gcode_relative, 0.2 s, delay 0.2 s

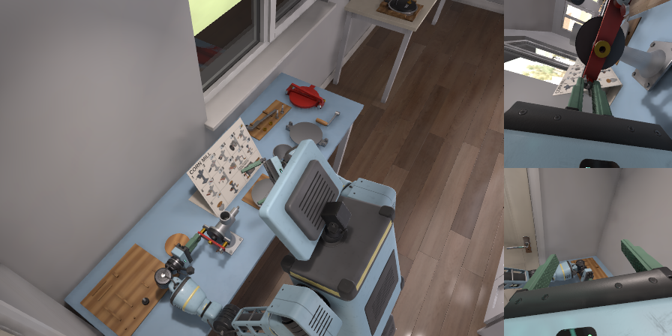R 391 21 553, 46 89 -7, 82 -39 41, 110. L 586 161 170, 2 -100 0, -10 0 -99, 15. Base. Camera -11 580 1561, 35 -49 -80, -82 -57 -1

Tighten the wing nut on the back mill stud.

T2 G91 G1 X0.0 Y0.0 Z0.0 A0.0 B0.0 C0.0 S46.0
